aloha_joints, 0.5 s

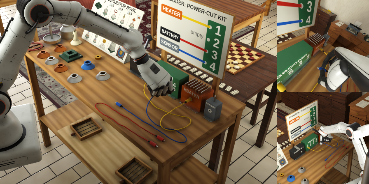R joints -11 30 96 -48 44 85, 731 73 66, 9 24 -97, 57 -81 -15, 0, tips 25 54 154, 28 80 156, 9 64 89, -15 61 79, -31 60 72. Torso joints 506. Base. Camera 235 -1037 951, 27 76 -59, 94 -34 0
[-0.191, 0.517, 1.680, -0.843, 0.770, 1.490, 0.00, 0.025, 0.054, 0.154, 0.028, 0.080, 0.156, 0.009, 0.064, 0.089, -0.015, 0.061, 0.079, -0.031, 0.060, 0.072, 0.506, 0.000, 0.000, 0.000]

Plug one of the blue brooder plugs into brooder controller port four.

[-0.262, 0.593, 1.720, -1.259, 0.779, 2.149, 0.00, 0.029, 0.076, 0.142, 0.030, 0.059, 0.144, 0.009, 0.064, 0.088, -0.015, 0.061, 0.079, -0.031, 0.060, 0.071, 0.506, 0.000, 0.000, 0.000]
